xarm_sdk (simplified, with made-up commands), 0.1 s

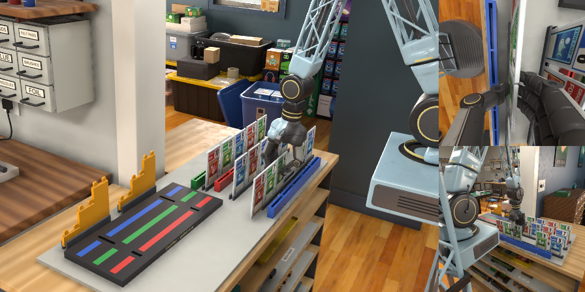R 472 -35 98, 8 0 -100, 99 -6 8, 0, tips 0 -13 175, 30 10 177, 0 10 177, -30 10 177. Base. Camera 92 1245 743, 39 -83 -40, -89 -45 5
arm.set_servo_cartesian([472.0, -34.9, 98.4, 175.6, 0.0, 86.4])
arm.set_gripper_position(0)
arm.move_thumb(0.0, -13.1, 174.6)
arm.move_index(30.3, 9.7, 177.1)
arm.move_middle(0.0, 9.8, 177.2)
arm.move_ring(-30.3, 10.0, 177.2)
base.move(0.0, 0.0, 0.0)

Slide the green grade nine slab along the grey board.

arm.set_servo_cartesian([471.9, -34.9, 98.6, 175.6, -0.1, 86.4])
arm.move_thumb(0.0, -6.1, 171.7)
arm.move_index(30.3, 5.7, 176.1)
arm.move_middle(0.0, 5.8, 176.2)
arm.move_ring(-30.3, 6.0, 176.2)
base.move(-0.1, 0.0, 0.0)
